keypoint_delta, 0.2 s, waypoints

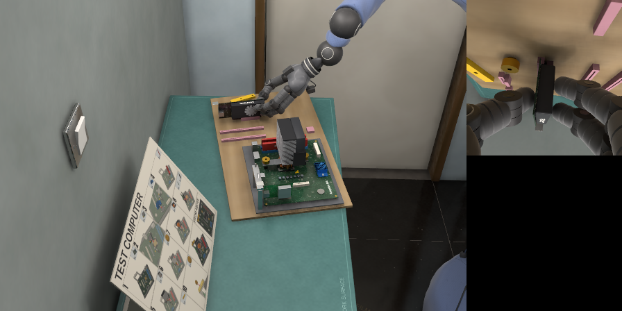R 60 1076 1440, -76 64 -7, 13 5 -99, 17, tips 0 -21 177, 15 19 178, -15 19 178. Base. Camera 1939, -2 67 74, 100 3 0

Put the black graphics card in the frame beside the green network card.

R500500500502500483498499517t500501500i500494500m500495500 B500500500
